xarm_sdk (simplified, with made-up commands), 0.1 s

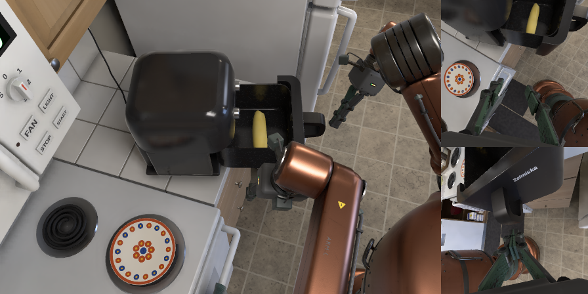R 372 -419 107, 30 54 -79, 35 -83 -44, 0. L 495 -80 245, 22 -14 -96, -95 -26 -18, 58. Camera 436 237 1066, 22 -44 -87, -95 -32 -7
right.set_servo_cartesian([371.8, -418.9, 107.0, -150.9, -25.9, 9.1])
right.set_gripper_position(0)
left.set_servo_cartesian([495.4, -80.1, 244.5, -169.3, -11.0, -76.5])
left.set_gripper_position(356)

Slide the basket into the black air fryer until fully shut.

right.set_servo_cartesian([397.5, -409.0, 108.5, -151.1, -25.9, 9.2])
right.set_gripper_position(3)
left.set_servo_cartesian([495.6, -77.6, 244.4, -169.4, -11.1, -76.5])
